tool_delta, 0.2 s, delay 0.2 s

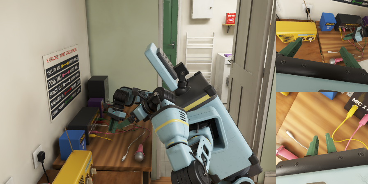R -162 622 1273, -29 92 -27, -67 0 74, 22. L -54 415 953, -71 59 39, 42 -9 90, 110. Base. Camera 725, 0 29 96, 100 1 0

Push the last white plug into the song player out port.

R497452503514502470500 B500500500
